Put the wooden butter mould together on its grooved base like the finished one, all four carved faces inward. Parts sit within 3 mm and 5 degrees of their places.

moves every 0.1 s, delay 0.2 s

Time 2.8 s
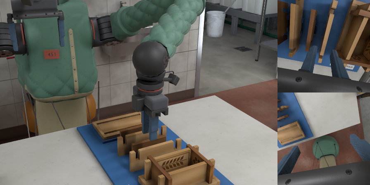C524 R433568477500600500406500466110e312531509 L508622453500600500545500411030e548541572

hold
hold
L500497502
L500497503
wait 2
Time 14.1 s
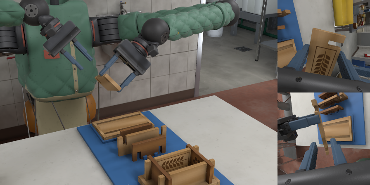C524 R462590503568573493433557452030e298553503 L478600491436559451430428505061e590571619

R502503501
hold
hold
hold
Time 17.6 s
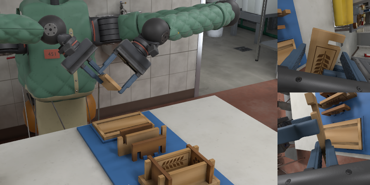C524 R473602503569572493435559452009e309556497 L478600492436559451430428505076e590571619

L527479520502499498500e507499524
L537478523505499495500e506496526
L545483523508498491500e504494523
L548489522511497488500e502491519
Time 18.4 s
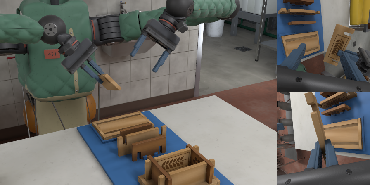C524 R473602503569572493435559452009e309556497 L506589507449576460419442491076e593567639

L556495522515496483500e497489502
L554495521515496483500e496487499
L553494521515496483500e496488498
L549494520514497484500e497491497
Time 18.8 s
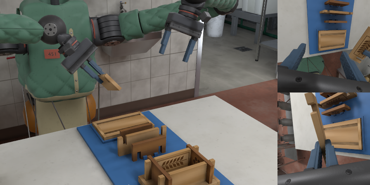C524 R473602503569572493435559452009e309556497 L531587516471592475409465477076e593562644

L543495518512497486500e497492495
L532495513509497490500
L521496509507498493500
L511497505504499495500
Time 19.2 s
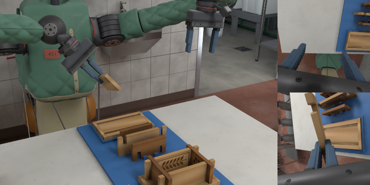C524 R473602503569572493435559452009e309556497 L552585525493600494406491468076e592559647

L503498502
hold
hold
R500499502500506503500
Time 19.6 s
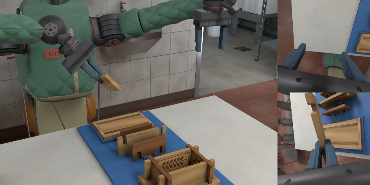C524 R473602503569572493435559452009e309556497 L559585527500600500406500466076e592558646

R502501503502513506500
R506503506505523509500e535466504
R508504508507533512500
R509504510510539514500
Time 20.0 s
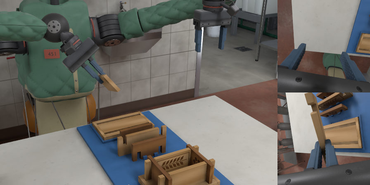C524 R474602503565575488428556459009e313552498 L559585527500600500406500466076e592558646

R509505512513543514500e565463508
R509505513515543512500e562471509
R509505515517544510500e559481508
R510508516518543507500e551493504
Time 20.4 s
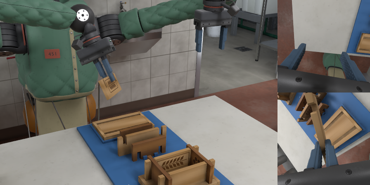C524 R478605507537588472410542514009e335533502 L559585528500600500406500465076e592558646

R511511517518542503500e542501500
R509520514515534501500e532509495
R506529509510523500500
R503536506505512499500
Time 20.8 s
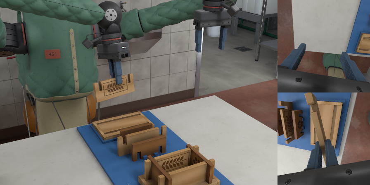C524 R483610514510598482437520575009e355527505 L559585527500600500406500466076e592558646

R500538503502504499500
R499529501
R499518501
R499507501
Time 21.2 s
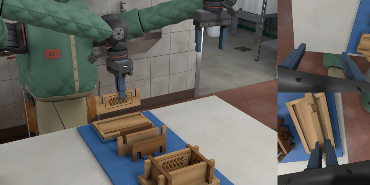C524 R486625516507599490456512589009e362533502 L559585527500600500406500466076e592557646

R498501501
hold
hold
hold
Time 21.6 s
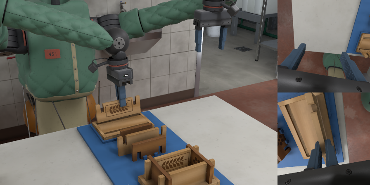C524 R486630517507599490456512589009e363536501 L559585527500600500406500466076e592557646

R499501500e507502500
R499503500e508503500
R499502501499500500500e506505498
R498500501
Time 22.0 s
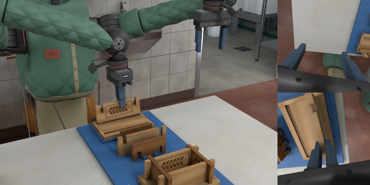C524 R486631516507599490455512589009e363535501 L559585527500600500406500466076e592558646

R498500501
R498500501500500501500
R499500501500500502500
R499500502501500502500
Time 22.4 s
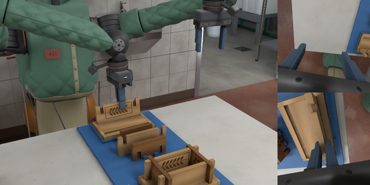C524 R485632516507599490455512589009e364535501 L559585527500600500406500466076e592558646

R499500501504500502500
R500500499506500502500
R500501498506500502500
R500501498505500502500
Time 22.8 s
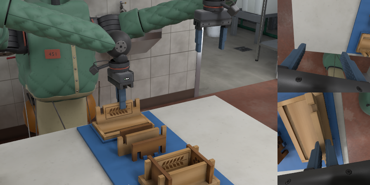C524 R486633516503600493455507589009e365536500 L559585527500600500406500466076e592558646

R499500499503500502500
hold
hold
R499499501
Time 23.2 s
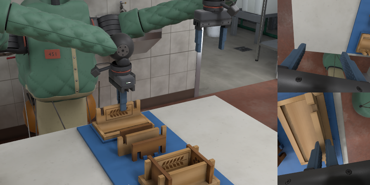C524 R486633515500600500455500589009e366540498 L559585527500600500406500466076e592558646

R499499501500500500521
hold
hold
hold
hold
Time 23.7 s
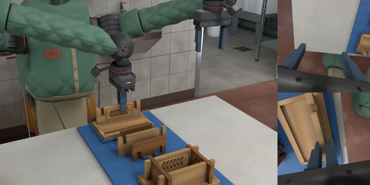C524 R486633516500600500455500589010e366540498 L559585527500600500406500466076e592558646

R499493500
R499487500
R499477500
R499467499e501491505
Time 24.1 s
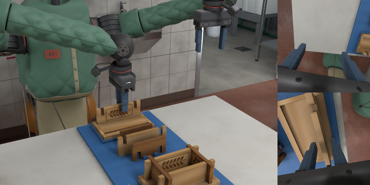C524 R486632515500600500455500589030e365539499 L559585527500600500406500466076e592558646

R504468490e504493504
R510475477
R516487466
R520495458
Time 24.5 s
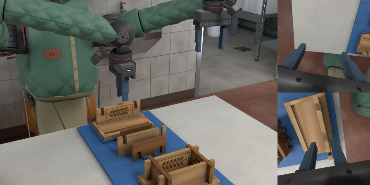C524 R487621513500600500455500589030e364535501 L559585527500600500406500466076e592558646

R521499455e526517495
R521499456e528517496
R521499457e530520496
R520503458e532523496
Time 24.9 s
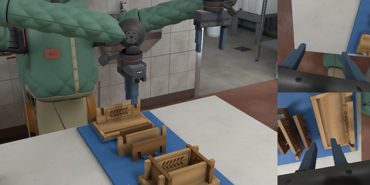C524 R497618494500600500455500589030e373541499 L559585527500600500406500466076e592557646

R515512466e528523496
R510520478
R505521489
R501514497
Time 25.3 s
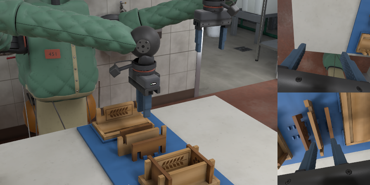C524 R505622477500600500455500589030e381548498 L559585527500600500406500466076e592557646

R498507501
hold
hold
hold
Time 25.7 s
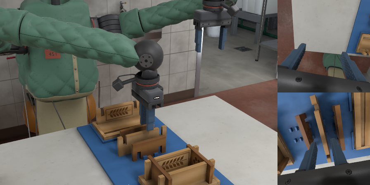C524 R506628475500600500455500589030e382551497 L559585527500600500406500466076e592557646

R499504500
R499510500
R499514501500501500500
R499515501
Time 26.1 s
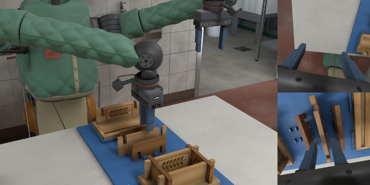C524 R506629475500600500455500589030e382551497 L559585527500600500406500466076e592557646

R499512501
R499507501
R499502501
hold
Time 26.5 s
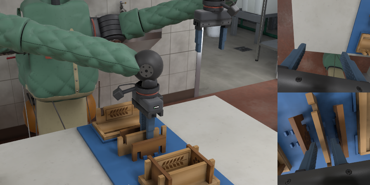C524 R506635475500600500456500590030e383554496 L559585527500600500406500466076e592557646

R498498501500500500470
hold
hold
hold
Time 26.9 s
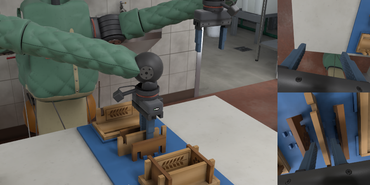C524 R506636476500600500456500590030e383555496 L559585527500600500406500466076e592557646

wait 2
R499497501
R499491501
R499481501
R497467503e505491505
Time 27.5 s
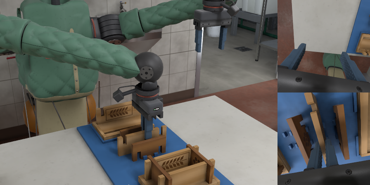C524 R506636476500600500456500590009e383555496 L559585527500600500406500466076e592557646

R495457508501500500500e502486506
R489464521503500501500e497488504
R482477534505500502500e492493501
R478492543507500502500e489498499
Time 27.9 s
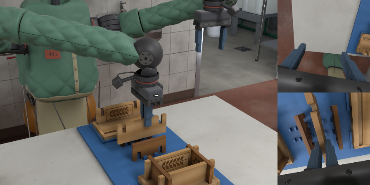C524 R505622478500600501456499590009e379546498 L559585527500600500406500466076e592557646

R477503544507500502500
R483517533505500502500
R488526522504500501500
R494525511
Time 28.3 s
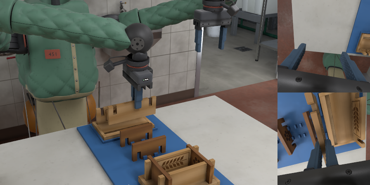C524 R498620494497600509456491589009e373544498 L559585527500600500406500466076e592558646

R497517504
R499506501
R499500501
hold
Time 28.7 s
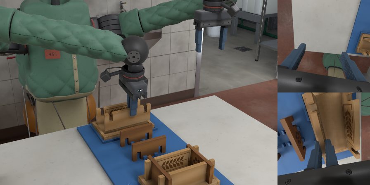C524 R495630499496599512456487589009e372549496 L559585527500600500406500465076e592558646

hold
R499499500
R498501500
R498503501499499501500
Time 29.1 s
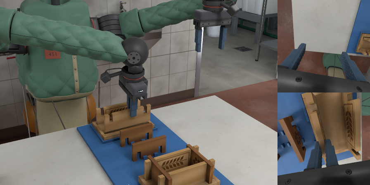C524 R495630499496599512456488589009e372549496 L559585527500600500406500466076e592558646

R498503500
R498501500
R498500500
R499500500500500501500
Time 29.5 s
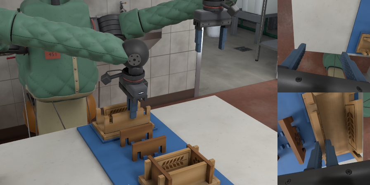C524 R494632499495599511455488589009e372549495 L559585527500600500406500466076e592558646

R499500500499500501500
R500500501498500500500
R499499502496500498500e505499501
R498500503494500496500
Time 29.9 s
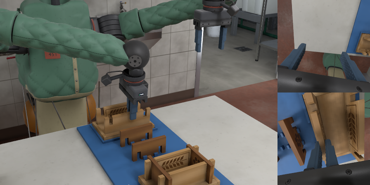C524 R494633499494599511455488589009e373549496 L559585527500600500406500466076e592558646

R497500503494500496500
R497501503495500497500
R498500502496500499500
hold
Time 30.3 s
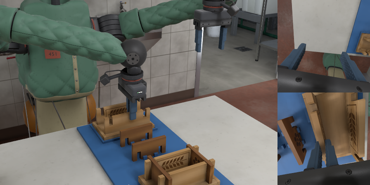C524 R494633500499600502455497589009e371546497 L559585527500600500406500466076e592557646

R499500501500500500500
hold
R499498501500500500500
hold
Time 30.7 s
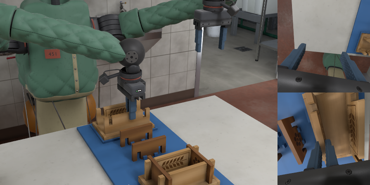C524 R494633500500600500455500589009e371545497 L559585527500600500406500466076e592557646

hold
hold
hold
R498499500500500500521
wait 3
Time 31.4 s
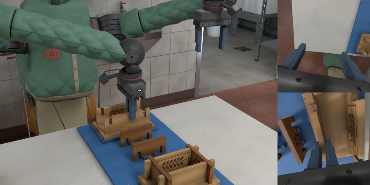C524 R494633500500600500455500589015e371545497 L559585527500600500406500466076e592557646

R499498501
hold
R499495501
R498490501
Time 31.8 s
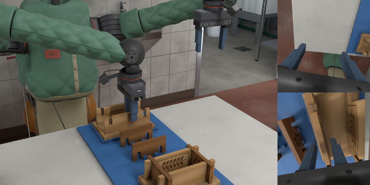C524 R494633500500600500455500589030e371545497 L559585527500600500406500466076e592557646

R499482500
R500472498
R503472492
R507480483
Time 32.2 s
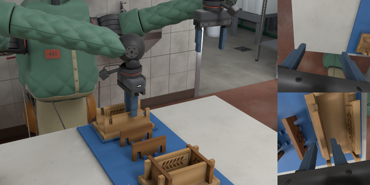C524 R494628500500600500455500589030e370544497 L559585527500600500406500466076e592557646

R511491476e518508499
R513498472e521511499
R511506476
R507515484
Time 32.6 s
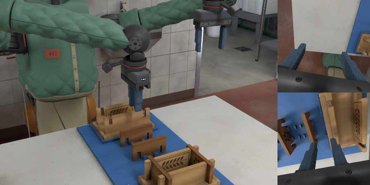C524 R498621492500600500455499589030e373543498 L559585527500600500406500466076e592557646

R503518492
R500514498
R499508501
R498502501
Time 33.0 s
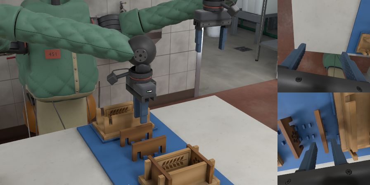C524 R502628485500600500455500589030e377547497 L559585527500600500406500466076e592557646

hold
hold
hold
R499504501
R499509501
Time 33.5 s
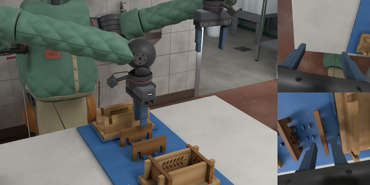C524 R502630485500600500455500589030e377549497 L559585527500600500406500466076e592557646

R499514500
R499515500
R499513501
R499507501500501500470
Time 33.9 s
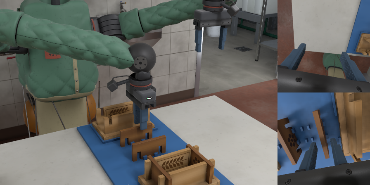C524 R502635485500600500455500589030e378552496 L559585527500600500406500466076e592557646

hold
hold
hold
R498497501
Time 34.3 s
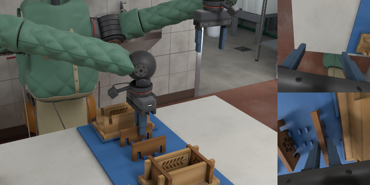C524 R502638485500600500456500590010e378553495 L559585527500600500406500466076e592557646

R498491501
R499481500
R498467501e504489505
R496458502500503499500
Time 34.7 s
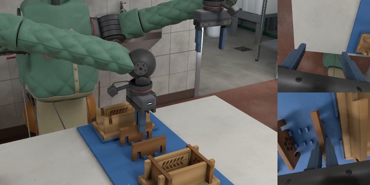C524 R502636485500600500456500590009e378552495 L559585527500600500406500466076e592557646

R490459505499515500500
R483469508500527500500
R478480510500536500500e489480508
R473490511500543500500e487479509
